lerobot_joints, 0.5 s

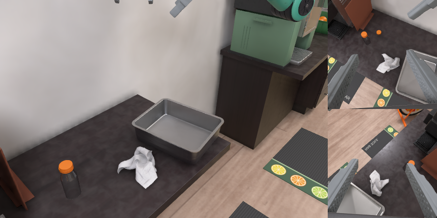R joints 3 18 125 -146 110 -31, 399 -94 1346, 44 50 -74, 76 -66 0, 80. L joints -9 11 136 -154 110 -21, 357 42 1345, 46 -49 -74, -73 -68 0, 80. Torso joints 641. Base. Camera 815 588 1524, -50 -66 -56, -80 60 0
{"right_j1.pos": 3.4, "right_j2.pos": 17.9, "right_j3.pos": 125.1, "right_j4.pos": -145.6, "right_j5.pos": 110.3, "right_j6.pos": -30.6, "right_grip.pos": 100, "left_j1.pos": -8.8, "left_j2.pos": 11.5, "left_j3.pos": 135.6, "left_j4.pos": -153.7, "left_j5.pos": 109.7, "left_j6.pos": -20.7, "left_grip.pos": 100, "t1.pos": 641.0, "forward.pos": 0.0, "left.pos": 0.0, "turn_left.pos": 0.0}

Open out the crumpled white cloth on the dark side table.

{"right_j1.pos": 3.4, "right_j2.pos": 16.6, "right_j3.pos": 124.2, "right_j4.pos": -146.1, "right_j5.pos": 108.5, "right_j6.pos": -31.9, "right_grip.pos": 100, "left_j1.pos": -8.8, "left_j2.pos": 10.1, "left_j3.pos": 134.7, "left_j4.pos": -154.1, "left_j5.pos": 107.6, "left_j6.pos": -21.8, "left_grip.pos": 100, "t1.pos": 601.9, "forward.pos": 0.1, "left.pos": 0.0, "turn_left.pos": 0.0}
